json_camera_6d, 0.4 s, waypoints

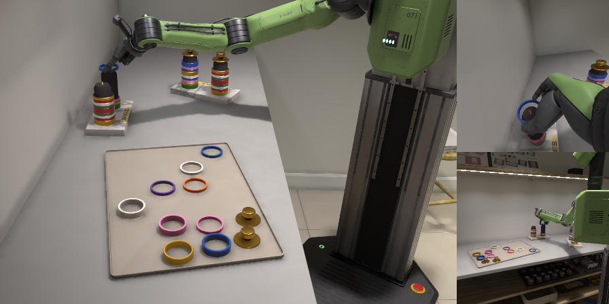R -354 -265 1507, -71 59 39, 10 -46 88, 36, tips 15 11 125, 15 81 126, 6 44 71, -10 40 63. Base. Camera 1450, 5 -88 -47
{"arm": {"position": [-0.354, -0.265, 1.507], "rotation": [-0.702, -0.660, -0.268, 0.099, -0.463, 0.881], "gripper": 0.036, "thumb": [0.015, 0.011, 0.125], "index": [0.015, 0.081, 0.126], "middle": [0.006, 0.044, 0.071], "ring": [-0.010, 0.040, 0.063]}, "base": [0.000, 0.000, 0.000]}

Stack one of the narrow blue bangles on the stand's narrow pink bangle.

{"arm": {"position": [-0.357, -0.231, 1.526], "rotation": [-0.699, -0.654, -0.288, 0.070, -0.464, 0.883], "gripper": 0.033, "thumb": [0.016, 0.013, 0.125], "index": [0.015, 0.079, 0.126], "middle": [0.006, 0.044, 0.071], "ring": [-0.010, 0.040, 0.063]}, "base": [0.000, 0.000, 0.000]}
